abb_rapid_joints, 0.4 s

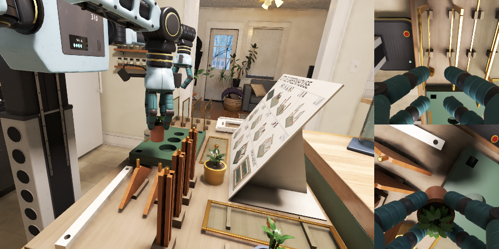R joints 98 46 -104 114 -88 81 127, 425 -151 146, 0 -1 -100, -50 87 -1, 15, tips 19 -16 129, 19 15 129, -19 15 129, -19 -16 130. L joints 91 84 -88 128 -80 86 44, 367 278 193, 0 -17 -98, 100 0 0, 14, tips 19 15 131, 19 -15 131, -19 -15 131, -19 15 131. Torso joints 725. Base. Camera 591 -596 295, -19 93 -30, 97 22 7
T_ROB_R: MoveAbsJ [98.3,46.0,-103.9,113.9,-88.2,81.0,127.3], vmax, fine, tool0;
T_ROB_R: g_MoveTo 15.4;
T_ROB_R: Set_thumb [19.2,-16.4,128.8];
T_ROB_R: Set_index [18.6,15.2,129.2];
T_ROB_R: Set_middle [-18.6,14.9,129.3];
T_ROB_R: Set_ring [-18.6,-16.4,129.5];
T_ROB_L: MoveAbsJ [91.2,84.0,-87.7,127.9,-80.4,85.8,43.5], vmax, fine, tool0;
T_ROB_L: g_MoveTo 14.1;
T_ROB_L: Set_thumb [18.6,15.3,131.5];
T_ROB_L: Set_index [18.6,-15.0,131.2];
T_ROB_L: Set_middle [-18.6,-15.0,131.2];
T_ROB_L: Set_ring [-18.6,15.5,131.0];
Set_torso [724.6];
Set_base [0.0,0.0,0.0];

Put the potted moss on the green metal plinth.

T_ROB_R: MoveAbsJ [93.2,18.8,-103.1,98.0,-88.9,77.5,138.8], vmax, fine, tool0;
T_ROB_R: g_MoveTo 0.5;
T_ROB_R: Set_thumb [18.2,3.0,120.2];
T_ROB_R: Set_index [18.6,-15.7,110.3];
T_ROB_R: Set_middle [-18.6,-16.1,110.3];
T_ROB_R: Set_ring [-18.6,16.5,109.6];
T_ROB_L: MoveAbsJ [91.3,84.2,-87.6,127.9,-80.2,85.9,43.4], vmax, fine, tool0;
T_ROB_L: g_MoveTo 14.6;
T_ROB_L: Set_thumb [18.6,15.4,131.6];
T_ROB_L: Set_index [18.6,-15.2,131.3];
T_ROB_L: Set_middle [-18.6,-15.2,131.3];
T_ROB_L: Set_ring [-18.6,15.9,131.3];
Set_base [0.1,0.1,0.0];
